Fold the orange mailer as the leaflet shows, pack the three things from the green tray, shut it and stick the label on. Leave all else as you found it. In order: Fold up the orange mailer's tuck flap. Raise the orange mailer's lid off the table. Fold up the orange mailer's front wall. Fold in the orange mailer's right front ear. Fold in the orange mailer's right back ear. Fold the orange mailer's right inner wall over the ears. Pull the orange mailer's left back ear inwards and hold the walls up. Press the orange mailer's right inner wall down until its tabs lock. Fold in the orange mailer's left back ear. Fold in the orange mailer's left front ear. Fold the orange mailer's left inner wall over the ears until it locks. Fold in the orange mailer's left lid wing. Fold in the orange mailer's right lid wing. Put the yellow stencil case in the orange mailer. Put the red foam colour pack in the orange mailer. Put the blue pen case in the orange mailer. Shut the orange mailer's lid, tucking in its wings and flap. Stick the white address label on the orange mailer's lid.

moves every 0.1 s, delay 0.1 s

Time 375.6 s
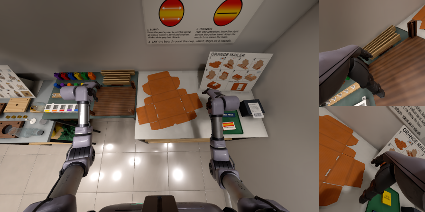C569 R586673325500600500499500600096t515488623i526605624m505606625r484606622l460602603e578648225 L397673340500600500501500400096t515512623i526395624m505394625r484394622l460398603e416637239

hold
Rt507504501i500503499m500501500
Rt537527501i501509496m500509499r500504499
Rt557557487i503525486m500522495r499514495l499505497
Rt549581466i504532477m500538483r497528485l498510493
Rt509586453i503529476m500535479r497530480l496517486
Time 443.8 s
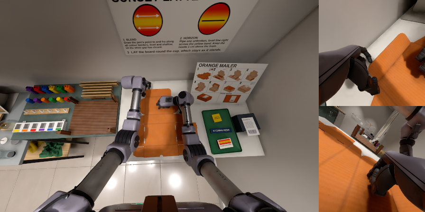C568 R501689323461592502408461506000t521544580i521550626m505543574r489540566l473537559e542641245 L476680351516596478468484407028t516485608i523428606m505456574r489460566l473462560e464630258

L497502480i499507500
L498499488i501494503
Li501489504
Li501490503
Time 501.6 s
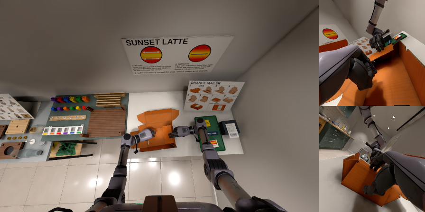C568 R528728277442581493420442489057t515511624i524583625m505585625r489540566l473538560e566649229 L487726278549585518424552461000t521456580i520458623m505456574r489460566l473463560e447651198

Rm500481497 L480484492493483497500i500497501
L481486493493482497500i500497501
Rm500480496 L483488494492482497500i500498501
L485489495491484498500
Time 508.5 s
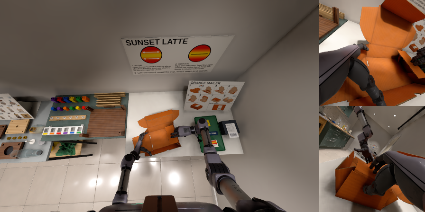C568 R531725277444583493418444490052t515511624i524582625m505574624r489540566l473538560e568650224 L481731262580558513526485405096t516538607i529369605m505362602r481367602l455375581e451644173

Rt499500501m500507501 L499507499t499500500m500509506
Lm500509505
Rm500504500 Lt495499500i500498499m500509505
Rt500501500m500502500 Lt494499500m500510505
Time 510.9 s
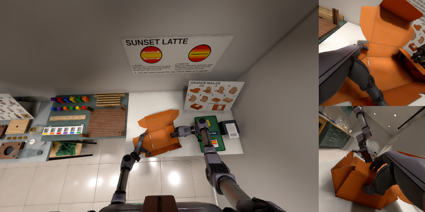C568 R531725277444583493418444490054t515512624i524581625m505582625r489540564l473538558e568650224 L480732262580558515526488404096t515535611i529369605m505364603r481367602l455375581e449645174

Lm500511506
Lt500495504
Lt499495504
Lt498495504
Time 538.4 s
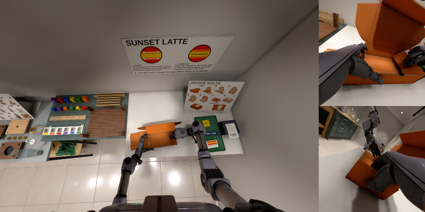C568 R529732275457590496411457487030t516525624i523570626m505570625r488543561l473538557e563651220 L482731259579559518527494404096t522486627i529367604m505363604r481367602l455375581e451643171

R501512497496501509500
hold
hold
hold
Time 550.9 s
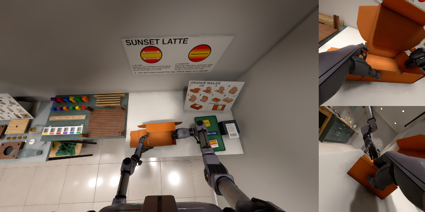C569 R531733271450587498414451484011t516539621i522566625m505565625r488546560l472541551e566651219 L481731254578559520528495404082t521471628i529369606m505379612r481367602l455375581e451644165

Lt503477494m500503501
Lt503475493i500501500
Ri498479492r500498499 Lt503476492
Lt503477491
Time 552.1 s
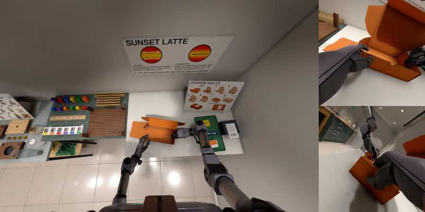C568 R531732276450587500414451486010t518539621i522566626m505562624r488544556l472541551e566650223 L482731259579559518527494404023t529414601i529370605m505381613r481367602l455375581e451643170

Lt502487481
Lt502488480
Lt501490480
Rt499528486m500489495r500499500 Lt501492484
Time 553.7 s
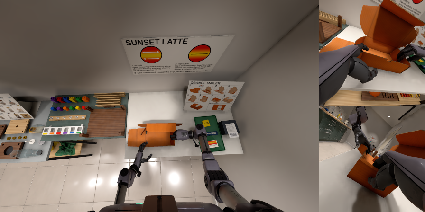C568 R529732273450587499413450499010t513538622i522563625m505563625r488544557l472541551e566651216 L481722246578560518526494404088t518471624i529368604m505367606r481367602l455375581e451635157

L477476525498507510500t497532501
L474487523497508513500t499527497
R499502499499500501500 L473495521497509514500t500523493r500500501
Rt506530484i499484494 L473499519497510515500t500524491
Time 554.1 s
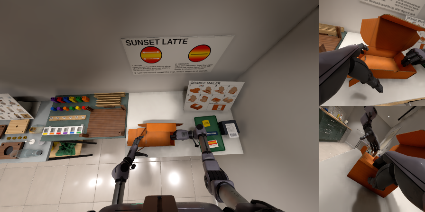C568 R529732273450586499414450499010t513538622i522563625m505563625r488544557l472541551e566651216 L470716255569572506516494401096t515509624i529368605m505367606r481366601l455375581e450637160

L477500516498509513500t499521490
L487500509499505508500t500521486
hold
hold
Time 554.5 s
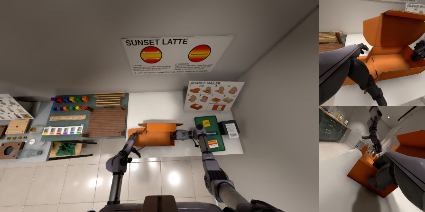C568 R529732273450586499414450499010t514538622i522563625m505563625r488544557l472541551e566651216 L464716259559581499508493401096t515533611i529368605m505367606r481366602l455375581e447640164

hold
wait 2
L498500500
hold
Rt506530483
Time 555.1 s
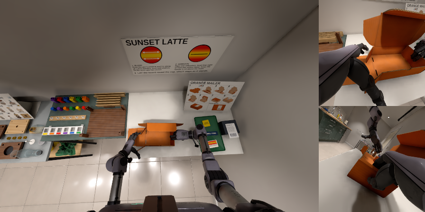C568 R529732273450586499414450499010t514538622i522563625m505563625r488544557l472541551e566651216 L464716259559581500508493401096t515538607i529368605m505367606r481366602l455375581e447640164

hold
hold
hold
Lt500497502i500504504m500509504r500503501
Lt500490508i499512512m500542509r502525510l502509510
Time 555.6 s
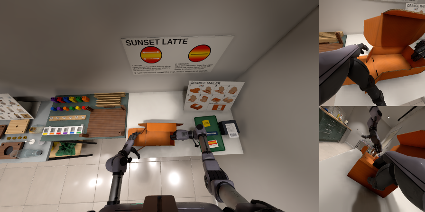C568 R529732273450586499414450499010t514538622i522563625m505563625r488544557l472541551e566651216 L464716259559581500508493401096t515538607i529368605m505367606r481367602l455375581e447640164

Rt507531483m500488494 Lt500481513i498520516m500575491r506570503l510543524
Lt500479513i498520514m500572469r507582476l516577506
Li498516509m500543462r505560458l515573471
Lt500492503r501524463l508541456
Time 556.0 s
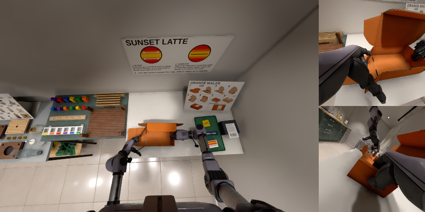C568 R528732273450586500414450498010t515538622i522563625m505563625r488544557l472541551e566651216 L464716259559581500508493401084t515517621i527388622m505449590r488448594l469440600e447640164

Lm500504492r500505485
Lm500501497r500501494
Lr500500497l500500497
R498505499 Lm500500499
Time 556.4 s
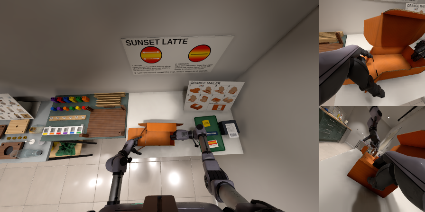C568 R528732273450586500414450498010t515538622i522563625m505563625r488544557l472541551e566651216 L464716259559581500508493401072t516512622i526395624m505456574r489460568l473463560e447640164

R496509499498501500500
R495512499t505528486i499482493m500485492
R495514500497501500500 L498500500
R496514500r500499499
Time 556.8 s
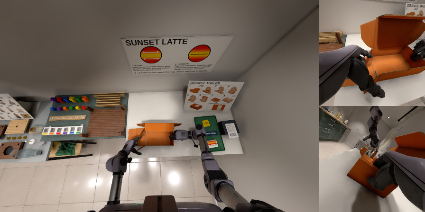C568 R528733273449586501414449498009t515539621i522563625m505563625r488545559l472541551e565651216 L464716259559581500508493401072t516512622i526395624m505456574r489460566l473463560e447640164

hold
Rr500499498
Rm500487493r500499498
hold
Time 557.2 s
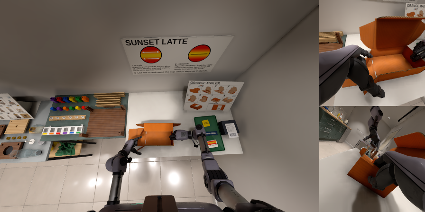C568 R528733273449586501414449498005t515541620i522561624m505561624r488546561l472541551e565651217 L464716259559581500508493401072t516512622i526395624m505456574r489460566l473463560e447640164

R494512500
R493512500t504524488r500499499
R492513500
R491513500
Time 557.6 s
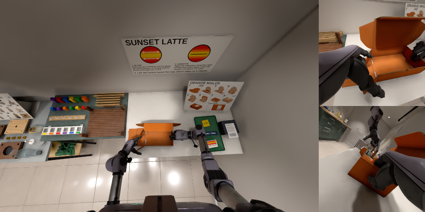C568 R528733273450586502414450498004t514542620i522561624m505560624r488547562l472541551e565651217 L464716259559580500508493401072t516512622i526395624m505456574r489460566l473463560e447640164

hold
R494512497
hold
hold
R493509497496500495500
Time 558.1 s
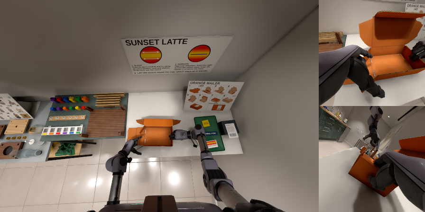C568 R527734274450586502414450499003t514543619i522562624m505561624r488547562l472541551e564651217 L464716259559580500508493401072t516512622i526395624m505456574r489460566l473463560e447640164

R493506497496500489500
R494503497496500486500
R495501497496500486500
R496499497497500486500r500499499
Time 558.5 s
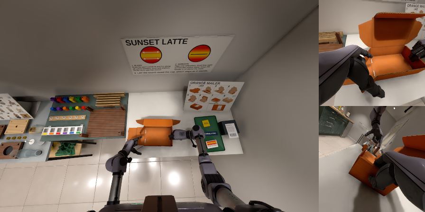C568 R527733274464593501407464500003t514543620i522561625m505561624r488546560l472541551e559652210 L464716260559581500508493401072t516512622i526395624m505456574r489460566l473463560e447640164

R498498498498499486500
R499498499498499491500r500499499
Rt505526487i498481493m500484492
hold
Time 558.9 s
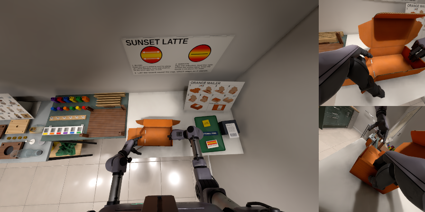C568 R526732273478597500403478500003t514543620i522561624m505561624r488545558l472541551e554652207 L463716259559581500508493401072t516512622i526395624m505456574r489460566l473463560e447639164

Rt505527486r500499499
hold
hold
hold
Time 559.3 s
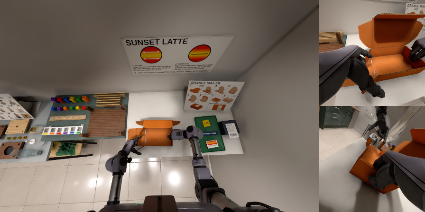C568 R526732273478598499402478500003t514542621i522560625m505560624r488544558l472541551e553652207 L463716259559581500508493401072t516512622i526395624m505456574r489460566l473463560e447640164

Rt506528485m500485493r500499499
R501500501
hold
R500501501
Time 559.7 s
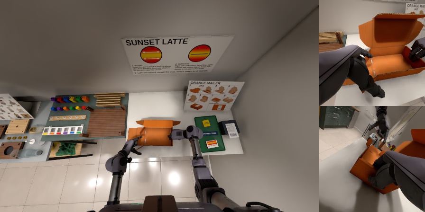C568 R527732273478598499402478500003t514542621i522560625m505560625r488544557l472541551e554652207 L463716259559581500508493401072t516512622i526395624m505456574r489460566l473463560e447640164

hold
hold
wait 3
Rt505529484r500499499
hold
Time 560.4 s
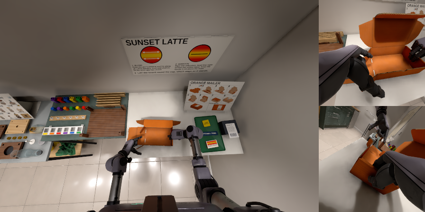C568 R526732273478598499402478500003t514542621i522560625m505560625r488544557l472541551e553652207 L463716259559581500508493401072t516512622i526395624m505456574r489460566l473463560e447640164

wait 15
Rt505530483m500487493
hold
hold
hold
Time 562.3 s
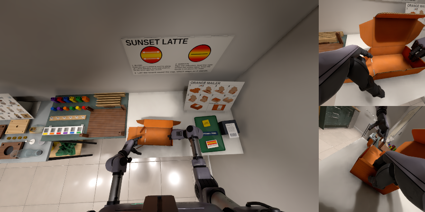C568 R526732273479598499402479500003t514542621i522560625m505560625r488543557l472541551e553652207 L463716259559581500508493401072t516512622i526395624m505456574r489460566l473463560e447640164

hold
hold
hold
hold
hold
hold
hold
hold
hold
hold
hold
hold
hold
hold
Rt506530482m500487494
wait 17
Rt505531481i499483493
hold
hold
hold
hold
hold
hold
hold
hold
hold
R497505501499503502500t505528484i499484494m500489495 L495500509503506502500t500491502i500502501
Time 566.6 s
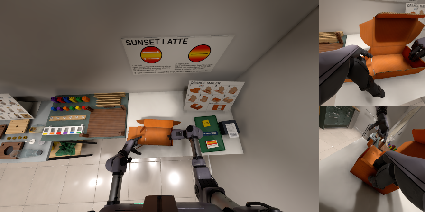C568 R526732273479598499402479500003t514542621i522561625m505560625r488543557l472541551e553652207 L463716259559581500508493401072t516512622i526395624m505456574r489460566l473463560e447640164

R493510502499505504500t504522489i499488496m500492497 L489500518507512504500t499487502i499506501
R494513502499504503500t503514495m500492496 L485500523508515504500t499486501i499509501
R498515499498502500500t502511496i499489496m500493496 L486500522507515504500t500488495i499509500
R499516497497501495500t502509497i499490497m500495497 L486500522508514504500t500489490i499507499
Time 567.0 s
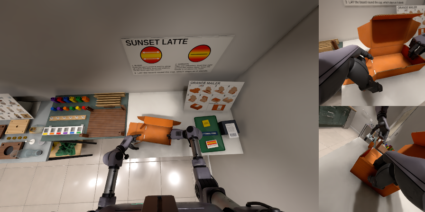C568 R524733274475597502403475504004t515542621i522561625m505560625r488544557l472541551e554652207 L459717267555584497491503400053t515498624i525404627m505456574r489460566l473463560e439643170

R498517496497501491500t501507498i499492498 L486500522508514505500t500489486i499507497
R498516496496501493500t501506498m500496498 L485500521508515505500t500496493i499508492
Ri499493498m500497499 L486499521508515505500t500496494i499509489
R500514495496500501500t500506498 L486499521508514504500i499508489
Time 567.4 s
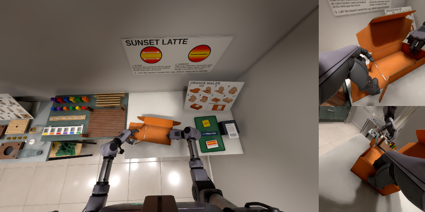C568 R524734275482598503402482504005t516540622i522560625m505559624r488543554l472541551e550652206 L453717276548588496469513406036t515487612i524416620m505456574r489460566l473463560e429646180

R500513495496500504500i500494498m500498499 L487500520507513504500t500496498i500501502r500500499l500500499
R500512495t500506498 L491500512504509503500t500500499i500500499l500499500
Ri500495498 L497499503501503501500t500501500i500501496
Lt501498499i500505495m500500499l500500499
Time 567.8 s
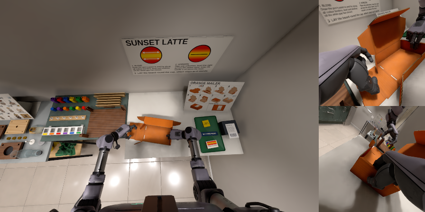C568 R524733275479598503402478504005t516539622i522560625m505559624r488543555l472541551e551652206 L449717283543590497454519413031t515484609i524420616m505456574r489460566l473462559e423648191

R500512495496500500500t500506498 Lt500500499i500502496m500501500r500500501l500501500
Lm500500501
Lt500502500m500500501l500500501
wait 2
L499500498
hold
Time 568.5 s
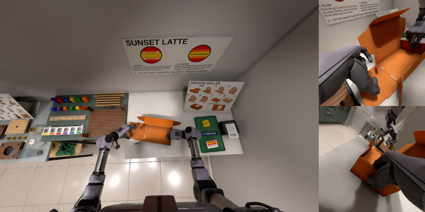C568 R524733275478598503403478504006t516539622i522560625m505559624r488543555l472541551e552652206 L449717283544590497454519413030t516485608i524423610m505456575r489460566l473463560e423648191

hold
hold
R498509496496500498500t501511496i499493497m500496498
R497505497496500497500t501513495i499491497m500495498
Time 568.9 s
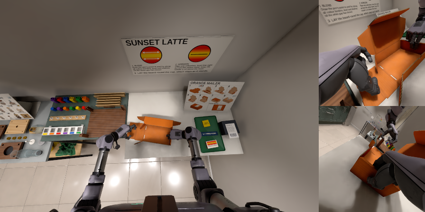C568 R524733275479598503402479504005t516539622i522560625m505559624r488543555l472541551e551652206 L449717283544590497454519413030t516485608i524423610m505456575r489460566l473463560e423648190

R496502497496501497500t501514495
R496499498497500497500m500495498 L499500498
R499499497498497498500t502514495m500494498 L498500495500499500500
R503500498499494499500i499490496 L498500493500498500500
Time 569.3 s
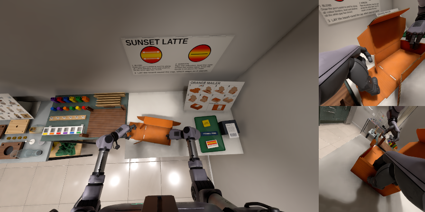C568 R523733274483599500402483504005t515540622i522560625m505559624r488543556l472541551e549652206 L448716282543590497455519413030t516485608i524423610m505456575r489460566l473463560e422647189

R507500497499493500500 L498500492500498500500
R507500497499493500500 L498500491500498500500
R506500496499493500500 L498501490500497500500
R505500497500494500500 L498501492
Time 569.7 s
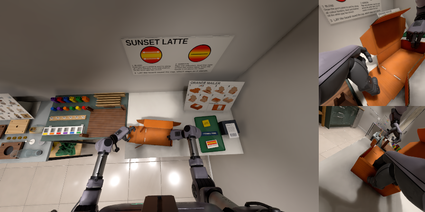C568 R526733272484599497402483494005t516540622i522560625m505558624r488543556l472541551e550652208 L447716278544590498458519411030t516485608i524423610m505456575r489460566l473463560e421646185

R504500498500496500500 L499500495500499500500
L499500499
hold
hold
hold
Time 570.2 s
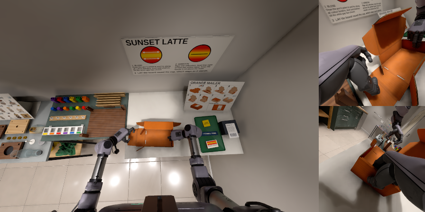C568 R527733272484599497402483490005t516540622i522560625m505558624r488543556l472541551e551652209 L447716277544590499459519411030t516485608i524423610m505456575r489460566l473463560e421645184

hold
hold
L501501501
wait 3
B500496500
B501485501
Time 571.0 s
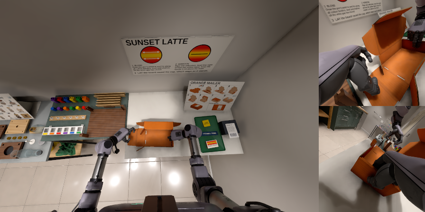C568 R527733272484599497402483490005t516539622i522560625m505558624r488543556l472541551e551652209 L447717277543590499459519411030t516485608i524423610m505456575r489460566l473463560e422645184

B502470503
R504500501 B502456504
B503447505
B503444505
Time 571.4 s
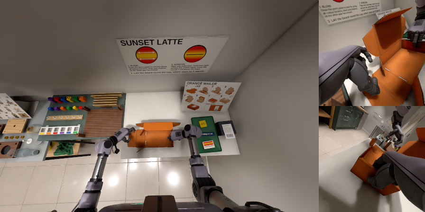C569 R530735266484599497402484489005t516539622i522559625m505558624r488543556l472541551e556654203 L451718270544590499460519410030t516485608i524423610m505456575r489460566l473463560e426647176

B503447505
B503456504
B502468503
B501483502
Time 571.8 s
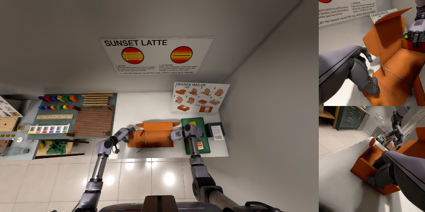C569 R529731267484599497402484490005t515539622i522559625m505558624r488543556l472541551e552650204 L449715273544590499459519411030t516485608i524423610m505456575r489460566l473463560e423644180

hold
hold
hold
L500500500
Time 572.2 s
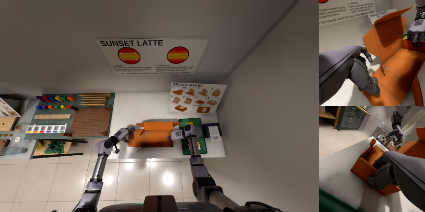C569 R527730269484599497402483490005t515539622i522559625m505558624r488543556l472541551e551649206 L447714274543590499459519411030t516485608i524423610m505456575r489460566l473463560e422642181

hold
hold
L501503501
R499502499500500501500t501512496i499492498m500495497 L503519505501500498500
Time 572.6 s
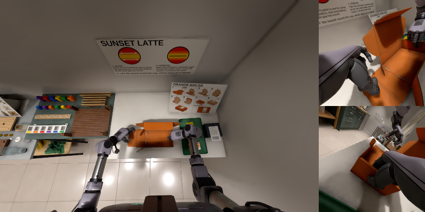C569 R531733270484599497402483489005t515539622i522559625m505558624r488543556l472541551e555652208 L451717275544590499460519410030t516485608i524423610m505456575r489460566l473463560e426645182

R499504499500501502500t501510497i499493498 L507535510503500496500
R499505499500501502500t501509497m500496498 L515538516503500497500
R499507498500501502500t501509497i500494498m500497499 L521532519503500498500
R498509498500502502500t501508497i500495498 L516518513
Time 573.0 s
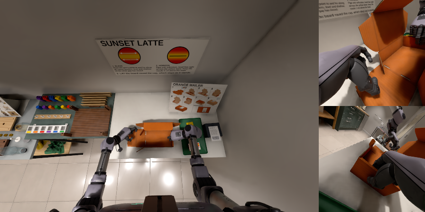C569 R530733270481598498402481490005t515538623i521559625m505558624r488543556l472541551e556652207 L456730281548588502461524411030t516485608i524423610m505456575r489460566l473463560e432650195

R497511497m500498499 L504506503
R498511497499501501500 L498501499
Rt500509498
Rt500509498
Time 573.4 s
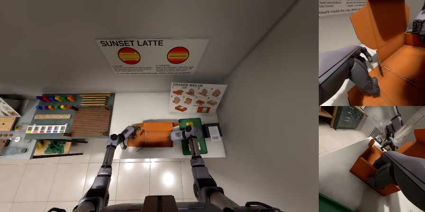C568 R530733270480598500403480491006t516537623i521558624m505557623r488543555l472541551e556652206 L458734283548588503461525411030t516485608i524423610m505456575r489460566l473463560e433650197

Rm500499500
hold
Rt500509497
L498499499
L497499498
Ri500496499
